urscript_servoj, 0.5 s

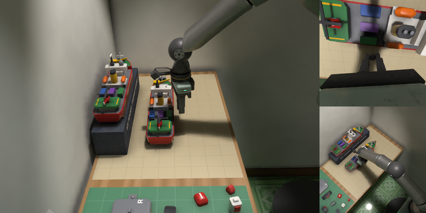R joints -7 48 -11 84 11 48 -19, 643 2 76, 1 0 -100, 20 -98 0, 17. Torso joints 514. Camera 660 850 649, 6 -83 -55, -100 -3 -6
servoj([-0.1232, 0.8463, -0.1870, 1.4607, 0.1931, 0.8452, -0.3279])
rq_move(216)
set_torso([0.514])

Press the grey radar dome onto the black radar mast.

servoj([0.0152, 0.8838, -0.2300, 1.1846, 0.2063, 1.0875, -0.2971])
rq_move(223)
